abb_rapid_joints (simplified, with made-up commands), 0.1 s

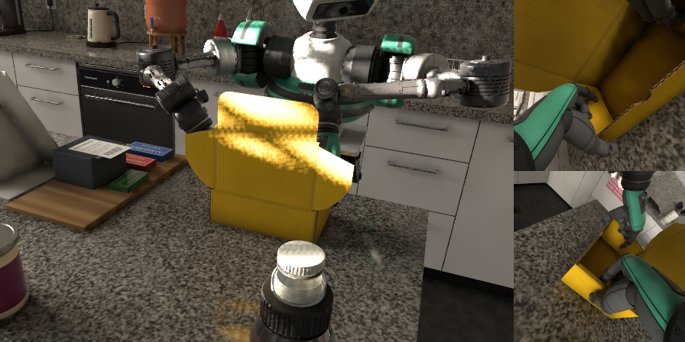R joints 94 38 -85 82 119 -70 -59, 525 -62 48, 0 4 -100, -13 99 4, 0, tips 17 35 124, 17 52 124, 7 45 63, -10 43 56, -22 42 50. L joints 109 43 -102 119 58 -85 71, 492 128 45, -4 26 -96, -100 3 5, 57, tips 15 2 124, 16 -96 125, 6 -44 74, -10 -41 66, -27 -83 109. Torso joints 227. Base. Camera 1342 289 474, -86 -31 -40, -36 93 5
T_ROB_R: MoveAbsJ [94.0,37.7,-84.9,81.8,119.0,-69.7,-59.1], v10, fine, tool0;
T_ROB_R: g_MoveTo 0.0;
T_ROB_R: Set_thumb [17.2,34.5,124.5];
T_ROB_R: Set_index [17.2,52.3,124.0];
T_ROB_R: Set_middle [6.7,45.0,62.6];
T_ROB_R: Set_ring [-9.9,42.9,55.8];
T_ROB_R: Set_little [-22.0,41.8,50.5];
T_ROB_L: MoveAbsJ [109.5,43.3,-102.3,118.6,58.0,-85.2,71.2], v10, fine, tool0;
T_ROB_L: g_MoveTo 56.6;
T_ROB_L: Set_thumb [15.0,1.6,124.1];
T_ROB_L: Set_index [15.5,-96.2,125.3];
T_ROB_L: Set_middle [6.0,-43.7,74.4];
T_ROB_L: Set_ring [-9.7,-41.0,65.7];
T_ROB_L: Set_little [-27.4,-82.6,108.9];
Set_torso [227.4];
Set_base [0.0,0.0,0.0];

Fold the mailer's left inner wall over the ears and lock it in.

T_ROB_R: MoveAbsJ [93.1,36.9,-85.3,80.7,119.0,-69.5,-60.0], v80, fine, tool0;
T_ROB_R: Set_thumb [19.0,68.3,108.6];
T_ROB_R: Set_index [21.7,26.2,109.0];
T_ROB_R: Set_middle [6.6,45.0,62.6];
T_ROB_R: Set_ring [-10.0,43.2,55.7];
T_ROB_R: Set_little [-21.3,41.0,51.2];
T_ROB_L: MoveAbsJ [108.1,42.3,-103.4,117.7,57.2,-84.8,71.7], v150, fine, tool0;
T_ROB_L: g_MoveTo 56.4;
T_ROB_L: Set_thumb [15.0,2.0,124.0];
T_ROB_L: Set_index [15.2,-95.0,125.3];
T_ROB_L: Set_middle [6.1,-43.6,74.5];
T_ROB_L: Set_ring [-9.9,-40.3,65.9];
T_ROB_L: Set_little [-27.3,-82.8,108.9];
Set_torso [226.1];
